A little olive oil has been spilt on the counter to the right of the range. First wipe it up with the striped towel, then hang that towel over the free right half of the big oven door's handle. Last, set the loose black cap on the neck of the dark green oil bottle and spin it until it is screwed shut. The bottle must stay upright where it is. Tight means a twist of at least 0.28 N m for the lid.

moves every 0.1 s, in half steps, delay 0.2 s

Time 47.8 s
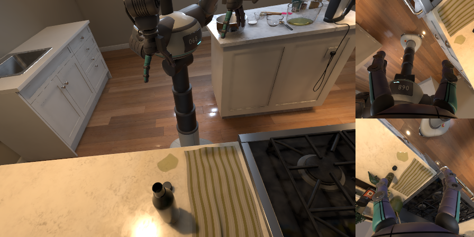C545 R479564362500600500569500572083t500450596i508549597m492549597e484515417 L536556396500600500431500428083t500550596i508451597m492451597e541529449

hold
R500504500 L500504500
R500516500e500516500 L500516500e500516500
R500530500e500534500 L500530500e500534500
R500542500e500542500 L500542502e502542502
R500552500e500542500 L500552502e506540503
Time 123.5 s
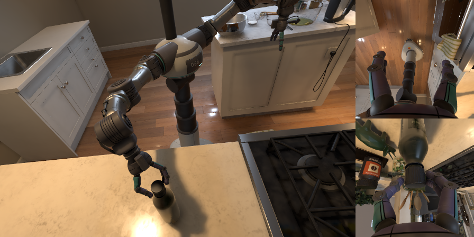C545 R474603295540582458572500569032t500478596i508522597m492522597e446583365 L597596446500600500494500400083t500550596i508451597m492451597e571560494

Rt500499500i500499500m500495500
Rt500507499i500495499m500495499
Rt500522491i500483494m500484494
Rt500533480i500473488m500475488
Rt500534476i500470485m500472485
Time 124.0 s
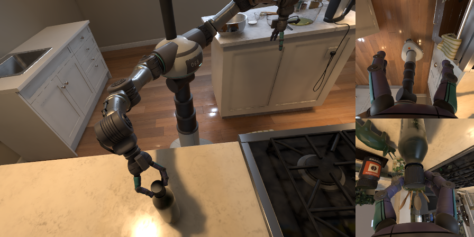C545 R474603295540582458572500569028t500479596i508519597m492518597e446583365 L598596446500600500494500400083t500550596i508451597m492451597e571560494

R500500500500502500500t500534475i500469484m500471484
R500502502500512500500t500533477
R500504502500524500500
R502506500500538500500
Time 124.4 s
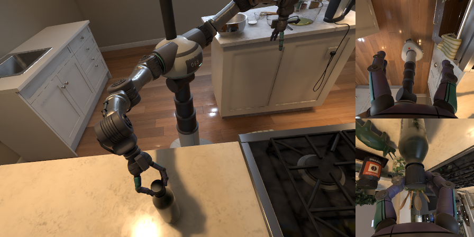C545 R474603295540582458572500569023t500483595i508518596m492517596e446583365 L597596446500600500494500400083t500550596i508451597m492451597e571560494

R502508500500550500500e486510500
R502508500500556500500
R502508498502558500500
R504508498502558500500
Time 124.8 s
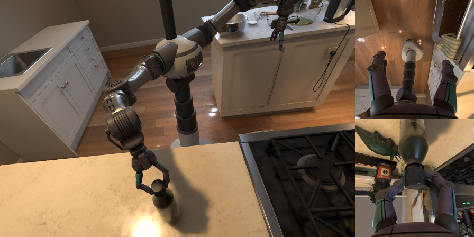C545 R474604295527582449588500547023t500483595i508518596m492517596e442584366 L597596446500600500494500400083t500550596i508451597m492451597e571560494

R504508500500558502500
R504508498500556502500
R502508498500556500500
R502508498500558500500
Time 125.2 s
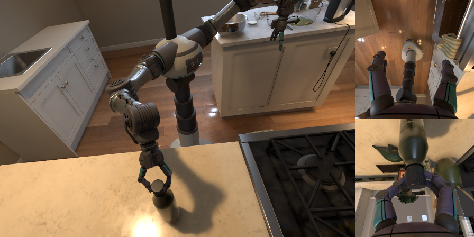C545 R474604296503582443600500506023t500483595i508518596m492517596e445583366 L597596447500600500494500400083t500550596i508451597m492451597e571560494

R504508496500556500500
R504508496502546500500
R502508498502532500500
R500508498500518502500
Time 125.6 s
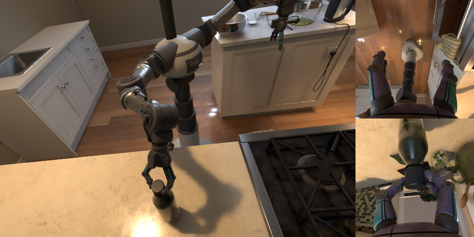C545 R475604295480582446594499465023t500483595i508518596m492517596e455581365 L597596447500600500494500400083t500550596i508451597m492451597e571560494

hold
hold
hold
R500504498t500519491i500483494m500484494
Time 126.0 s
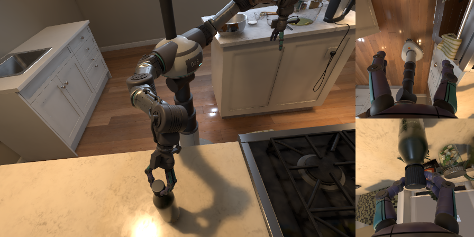C545 R475604295472582450587500451023t500483595i508518596m492517596e461580365 L597596447500600500494500400083t500550596i508451597m492451597e571560494

R500500498t500499500i500499500m500499500
Ri500501500m500501500
R500500500500496500500
R500500502500480500500t500501500i500501500m500501500
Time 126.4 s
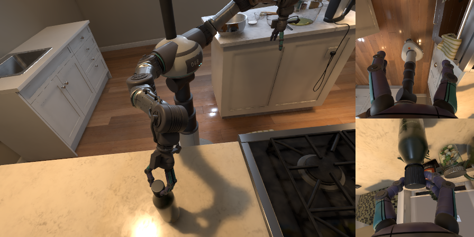C545 R475604295472582450587500451024t500482595i508518596m492517596e462580365 L597596446500600500494500400083t500550596i508451597m492451597e571560494

R498498500500460500500i500501500m500501500e445510498
R496498500500440500500t500497500i500505500m500505500
R496500500500426500500t500491500i500508500m500510500
R496500502502420500500t500488500i500508500m500511500
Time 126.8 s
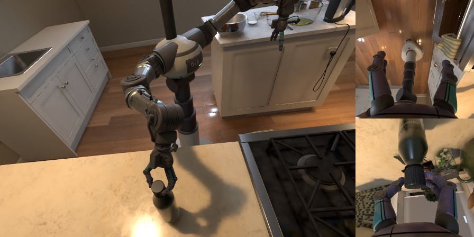C545 R475604295480582446594500465029t500480595i508520596m492519596e455581365 L598596446500600500494500400083t500550596i508451597m492451597e571560494

R496498500500420498500t500492500i500506500m500507500
R496500498500420500500t500497500
R494500499500422500500
R496498498500434500500
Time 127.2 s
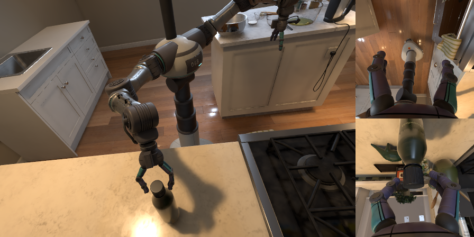C545 R475604295513582444597500523047t500470595i508528596m492529596e443583366 L597596446500600500494500400083t500550596i508451597m492451597e571560494

R498498498498450500500
R500500500498470500500
hold
hold
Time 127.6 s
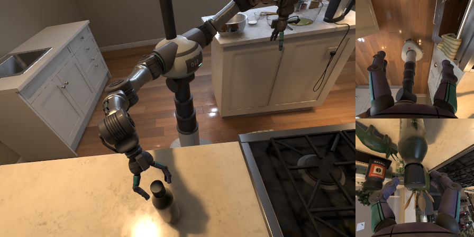C545 R474603295538582457575500566048t500470595i508529596m492530596e444583366 L597596446500600500494500400083t500550596i508451597m492451597e571560494

hold
R498500500t500504500i500496500m500496500
R496500500t500506500i500495500m500495500
Ri500495500m500495500
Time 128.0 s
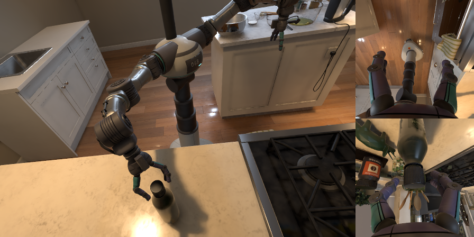C545 R474603295540582459572500570048t500470595i508529596m492530596e445583365 L597596446500600500494500400083t500550596i508451597m492451597e571560494

Rt500505500i500495500m500495500
Rt500505500i500495500m500495500
Ri500495500m500495500
Rt500504500i500495500m500495500
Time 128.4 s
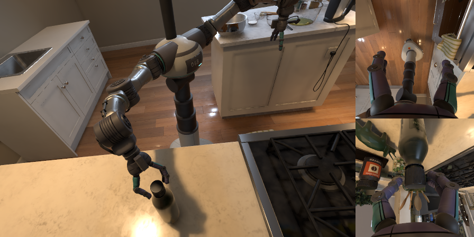C545 R474604295540582459572500570038t500475595i508524596m492525596e445583365 L597596446500600500494500400083t500550596i508451597m492451597e571560494

Rt500504500i500495500m500495500
Ri500495500m500495500
Rt500499500i500499500m500500501
Rt500515496i500489497m500489497
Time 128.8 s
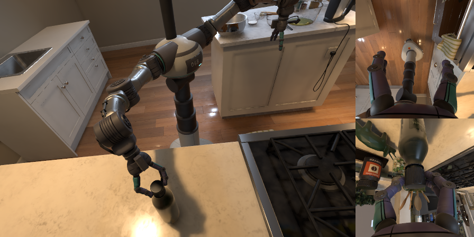C545 R474604295540582459572500570028t500480596i508519597m492519597e445583365 L597596446500600500494500400083t500550596i508451597m492451597e571560494

Rt500528486i500478491m500478491
Rt500535476i500471485m500471485
Ri500471485m500471485
R500498500t500533476i500470484m500470484
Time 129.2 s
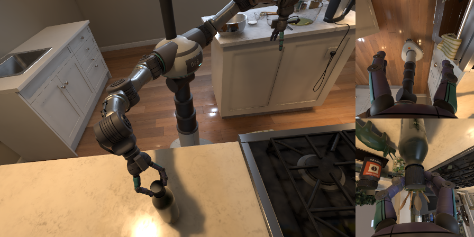C545 R474604295540582459572500570024t500482595i508518596m492518597e445583366 L597596446500600500494500400083t500550596i508451597m492451597e571560494

R500498500500502500500
R500502500500512500500m500469483
R500504500500524500500
R500506500500540500500e480512502
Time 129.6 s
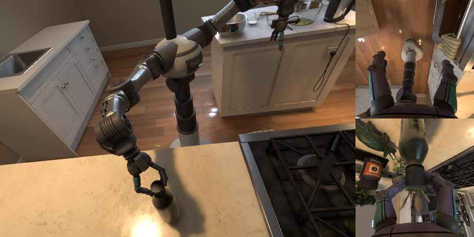C545 R474604295539582458573500568023t500483595i508518596m492518597e445583365 L597596446500600500494500400083t500550596i508451597m492451597e571560494

R502508500500552500500
R502508500500556500500
R502508500500556502500
R504508500502556502500
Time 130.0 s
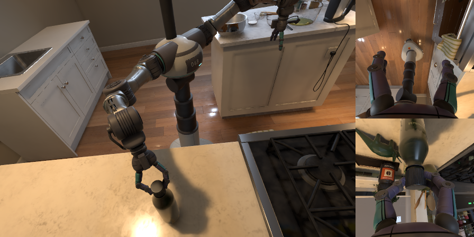C545 R474604295527582449588500547023t500483595i508518596m492518596e441585366 L597596447500600500494500400083t500550596i508451597m492451597e571560494

R504508498502558500500
R502508498500558500500
R502508498500556502500
R504508496502556502500
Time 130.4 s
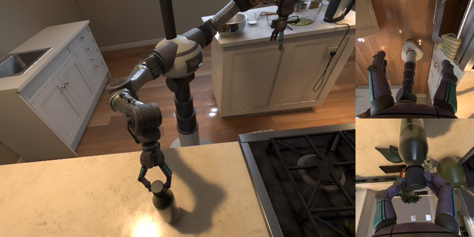C545 R474604296501582443600499501023t500483595i508517596m492518596e444583366 L597596447500600500494500400083t500550596i508451597m492451597e571560494

R502508496502556500500
R502508498500546500500
R500508498500534502500
hold
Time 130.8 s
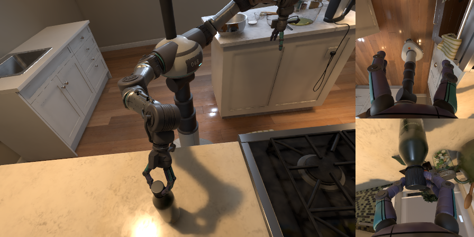C545 R475604296478582447592499461023t500483595i508517596m492518596e455581365 L598596447500600500494500400083t500550596i508451597m492451597e571560494

R500508498502506500500
hold
hold
R498504498t500526485i500476490m500475489
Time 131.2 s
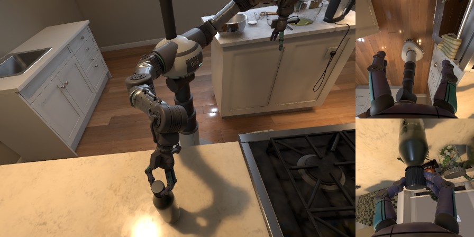C545 R475604296472582450587499451023t500483595i508517596m492518596e460580365 L597596447500600500494500400083t500550596i508451597m492451597e571560494

R498500498t500510497i500491498m500491498
Rt500499500i500500501m500500501
R498500500500498502500i500501500m500501500
R498498500500480502500m500501500e473508497
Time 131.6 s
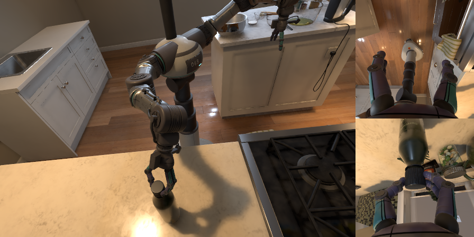C545 R475604295472582450587499451024t500482595i508518596m492518597e461580365 L598596446500600500494500400083t500550596i508451597m492451597e571560494

R496496498502460500500t500501500i500501500
R494496501502442498500t500498500i500502500m500503500
R494496503502430500500t500493500i500507499m500508499
R494498501502424500500t500488501i500509500m500510500
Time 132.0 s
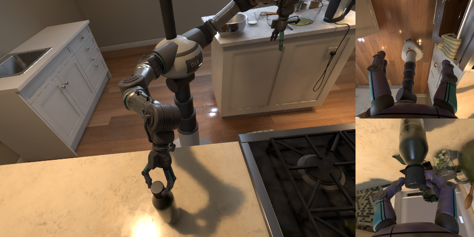C545 R474603295483582446596500470029t500480595i508520597m492520597e455581365 L597596446500600500494500400083t500550596i508451597m492451597e571560494

R496500498502422500500t500492501m500507500
R496500498502422500500
R496498498502424502500
R498498500500436502500
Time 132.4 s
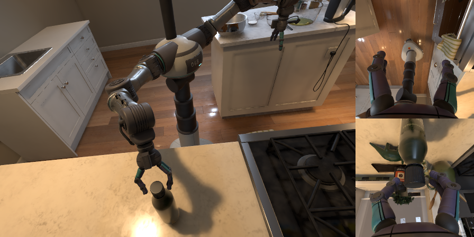C545 R474603295511583446598500520046t500471596i508528597m492528597e444583366 L597596446500600500494500400083t500550596i508451597m492451597e571560494

R500500500500450500500
R498500500500472500500
hold
R500500500
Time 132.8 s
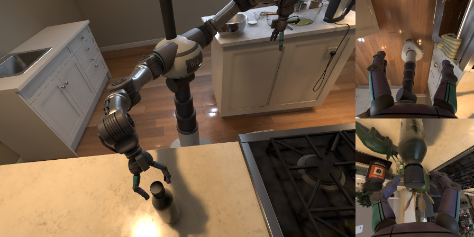C545 R474603295536584459576500565048t500470596i508529597m492529597e446582365 L597596446500600500494500400083t500550596i508451597m492451597e571560494

hold
hold
R500498498t500502500i500498500m500498500
R498498498t500505500i500495500m500495500
R498500498
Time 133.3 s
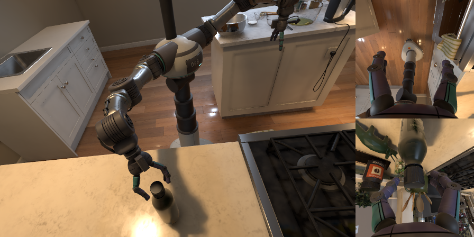C545 R474603295536584459575500566048t500470596i508529597m492529597e447582365 L597596446500600500494500400083t500550596i508451597m492451597e571560494

Rt500505500i500495500m500495500
Rt500505500i500495500m500495500
Rt500505500i500495500m500495500
Rt500505500i500495500m500495500
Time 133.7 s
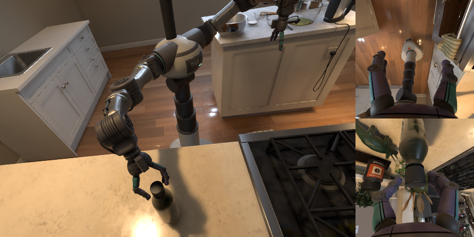C545 R473603295536584459575500566039t500475596i508525597m492525597e448582365 L597596446500600500494500400083t500550596i508451597m492451597e571560494

Rt500505500i500495500m500495500
Rt500505500i500495500m500495500
Rt500501500i500500499m500497500
Rt500515494i500488496m500488496
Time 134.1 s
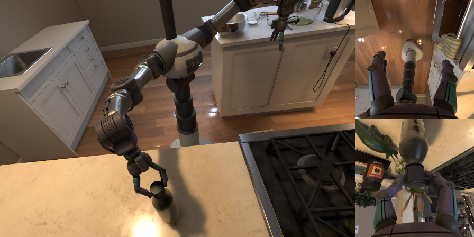C545 R473603295536584459575500566027t500481597i508520597m492519597e448582365 L598596446500600500494500400083t500550596i508451597m492451597e571560494

Rt500529484i500477491m500477490
Rt500535474i500470485m500470484
hold
Ri500470485m500470483
Rt500533476
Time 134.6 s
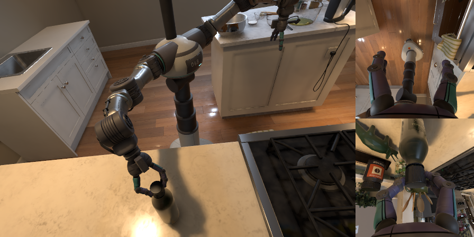C545 R473603295536584459575500566023t500483595i508518596m492518597e448582365 L597596446500600500494500400083t500550596i508451597m492451597e571560494

hold
R500496500
hold
hold
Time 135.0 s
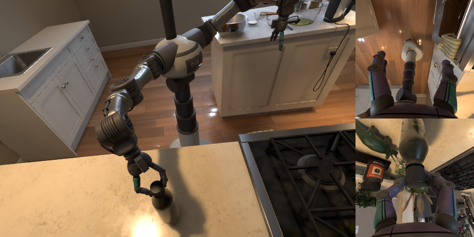C545 R473603295536584459575500566023t500484595i508518596m492518597e448582365 L597596446500600500494500400083t500550596i508451597m492451597e571560494

R500496502
hold
R500500500500502500500
R500506498500506500500
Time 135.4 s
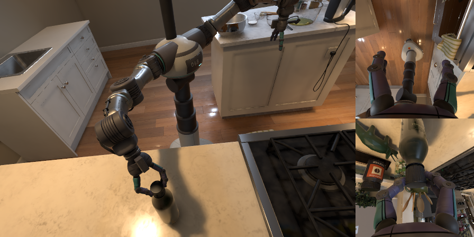C545 R474603295536584459575500566023t500484595i508518596m492518597e449582365 L597596446500600500494500400083t500550596i508451597m492451597e571560494

R500510498500514500500
R498512498500526500500
R498512498500534500500e476514503
R500510498500536502500e486512502
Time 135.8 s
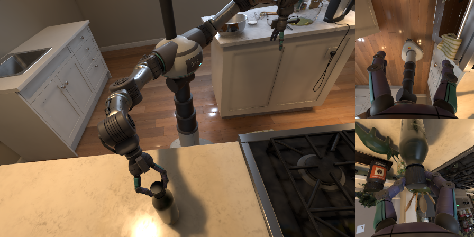C545 R474604295533584456580500560023t500484595i508518596m492518597e448582365 L597596447500600500494500400083t500550596i508451597m492451597e571560494

R502512500502536502500
R500512498502536502500
R500514498500536502500
R502516498500536502500
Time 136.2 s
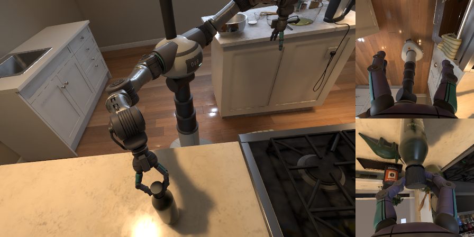C545 R474604295521584449593500537023t500484595i508518596m492517596e444584366 L597596447500600500494500400083t500550596i508451597m492451597e571560494

R500518498502536500500
R500518496502536500500
R500520496502534502500
R500520496502530502500
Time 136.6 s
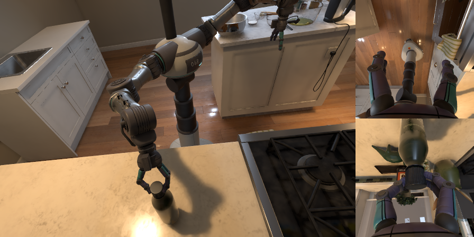C545 R474604295507583445599499511023t500483595i508518595m492517596e445583365 L597596447500600500494500400083t500550596i508451597m492451597e571560494

R499520494502520502500i500471487m500471485
R499520494502510502500
R497520494
hold
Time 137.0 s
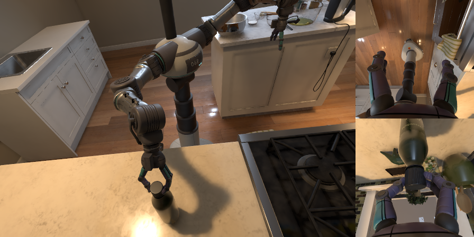C545 R474604295498583445600499495023t500483595i508518595m492517596e448582365 L597596447500600500494500400083t500550596i508451597m492451597e571560494

hold
R499522494502518502500
R499526494502534502500
R499526492502538502500
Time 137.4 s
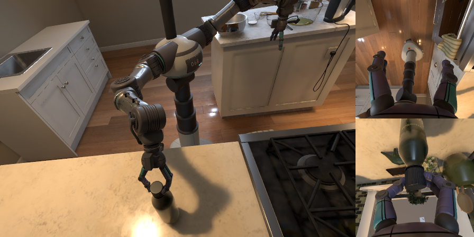C545 R474604295497583445600499494023t500483595i508518595m492517596e448582365 L598596447500600500494500400083t500550596i508451597m492451597e571560494

R499526492504538502500
R497526492504536502500
R497528492502530502500
R497528492502518502500
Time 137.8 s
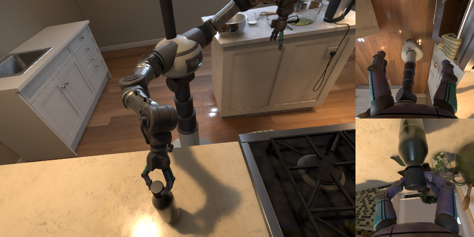C545 R474605295484583447595499469023t500483595i508518595m492517596e455581365 L597596447500600500494500400083t500550596i508451597m492451597e571560494

hold
hold
R495520495504500500500
R495512495504496500500
